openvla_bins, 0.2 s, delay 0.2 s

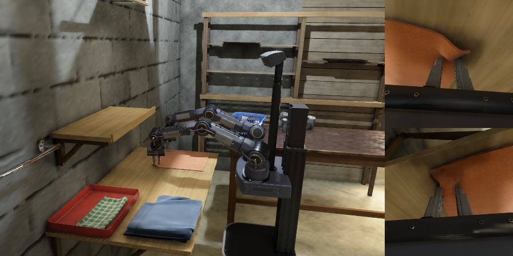R -188 160 2197, -13 99 -2, 93 12 -35, 21. L -231 224 1965, -3 83 56, -100 -1 -4, 20. Base. Camera 770, 2 -96 -27

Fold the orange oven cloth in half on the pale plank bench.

130 128 128 129 128 128 27 129 128 128 128 128 127 29 128 128 128
